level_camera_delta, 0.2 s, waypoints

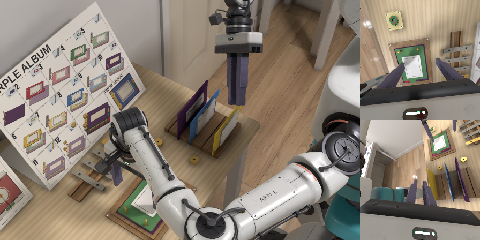R 144 931 826, -1 70 -71, -57 58 58, 18. L -102 1048 632, 0 100 -1, -84 0 55, 108. Base. Camera 1915, 0 77 63, 100 0 0

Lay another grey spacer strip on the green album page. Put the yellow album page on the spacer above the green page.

R508510512523489524500 L409499538501500499500 B499500500
